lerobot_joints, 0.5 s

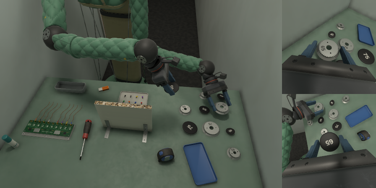R joints 57 -16 -74 74 60 -73 162, 601 534 243, -8 51 -86, 99 15 0, 64. L joints 3 -3 60 107 24 -50 148, 511 785 60, 70 52 -48, 59 -81 -1, 76. Torso joints 856. Camera 1135 583 843, -59 -21 -78, -28 96 -5
{"right_j1.pos": 57.0, "right_j2.pos": -16.2, "right_j3.pos": -73.5, "right_j4.pos": 74.3, "right_j5.pos": 60.5, "right_j6.pos": -73.3, "right_j7.pos": 162.0, "right_grip.pos": 58, "left_j1.pos": 3.2, "left_j2.pos": -3.3, "left_j3.pos": 60.0, "left_j4.pos": 107.1, "left_j5.pos": 24.1, "left_j6.pos": -50.0, "left_j7.pos": 147.6, "left_grip.pos": 69, "t1.pos": 856.2}

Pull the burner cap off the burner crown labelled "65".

{"right_j1.pos": 57.0, "right_j2.pos": -16.1, "right_j3.pos": -73.5, "right_j4.pos": 74.4, "right_j5.pos": 60.4, "right_j6.pos": -73.3, "right_j7.pos": 162.1, "right_grip.pos": 49, "left_j1.pos": 5.2, "left_j2.pos": -3.3, "left_j3.pos": 62.7, "left_j4.pos": 101.2, "left_j5.pos": 21.1, "left_j6.pos": -44.5, "left_j7.pos": 149.0, "left_grip.pos": 60, "t1.pos": 856.1}
